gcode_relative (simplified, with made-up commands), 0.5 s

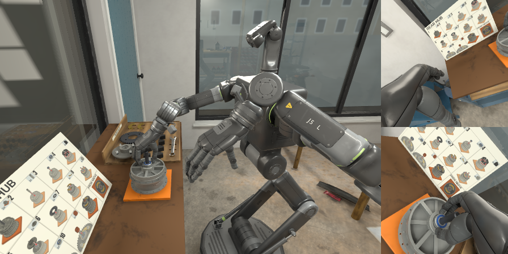R 519 33 123, 0 0 -100, 98 17 0, 28, tips 15 25 125, 24 68 125, 6 67 125, -10 42 56, -22 41 51. L 359 364 301, 0 -1 -100, -100 0 0, 96, tips 15 12 123, 21 -106 124, 4 -106 125, -13 -107 122, -28 -104 102. Base. Camera 511 765 617, -21 -88 -43, -97 23 0

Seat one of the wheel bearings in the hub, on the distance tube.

T1 G91 G1 X0.0 Y0.0 Z0.0 A0.0 B0.0 C0.0 S34.2
T1 M100 (thumb) -0.5 -13.4 2.1
T1 M100 (index) 1.3 8.5 1.0
T1 M100 (middle) 0.0 9.2 2.3
